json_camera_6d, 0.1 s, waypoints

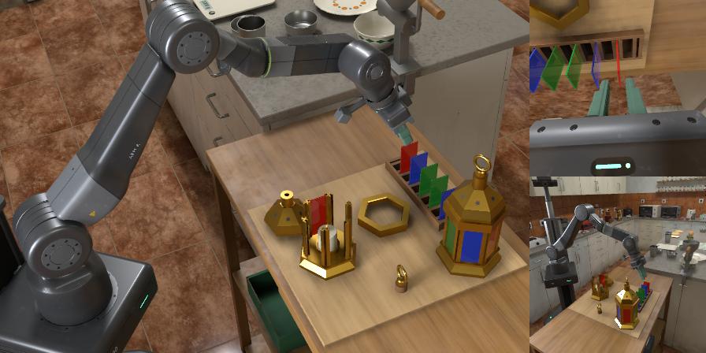R 292 -88 1582, 45 55 70, -37 -60 71, 22. Base. Camera 1976, -8 -74 -67
{"arm": {"position": [0.292, -0.088, 1.582], "rotation": [-0.810, 0.583, 0.065, -0.374, -0.599, 0.708], "gripper": 0.022}, "base": [0.000, 0.000, 0.000]}

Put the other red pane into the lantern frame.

{"arm": {"position": [0.295, -0.086, 1.585], "rotation": [-0.806, 0.588, 0.068, -0.378, -0.600, 0.705], "gripper": 0.022}, "base": [0.000, -0.001, 0.000]}
